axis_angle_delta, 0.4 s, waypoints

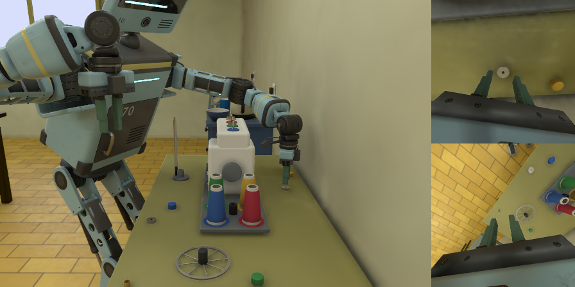R 397 -401 345, 0 0 -100, 20 98 0, 26. L 621 238 43, 0 0 -100, -20 98 0, 44. Base. Camera 968 -958 517, -46 85 -27, 88 48 0

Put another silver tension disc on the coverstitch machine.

right position: 0.0 -0.4 0.0; rotation: -0.74 0.18 -0.65 0.3
left position: 0.0 0.0 -0.4
base: 0.0 0.0 0.0
